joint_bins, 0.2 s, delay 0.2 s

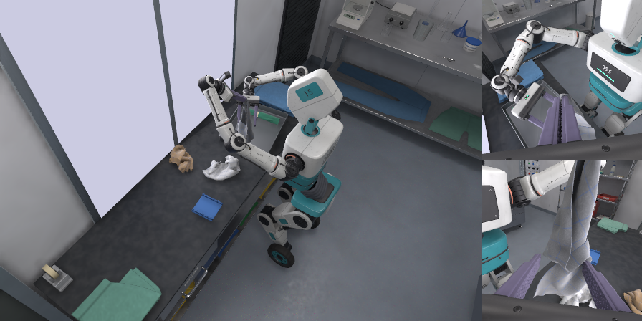R joints 115 20 -119 74 7 75 84, 415 68 283, -50 77 -39, 84 55 0, 80. L joints 123 28 -81 46 154 -115 -60, 424 118 495, -33 -69 -64, -90 43 1, 3. Torso joints 252. Base. Camera -290 1231 1639, 33 -53 -78, -81 -58 6

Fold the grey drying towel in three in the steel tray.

128 127 128 126 128 129 129 110 128 128 128 128 128 128 128 11 128 128 128 128
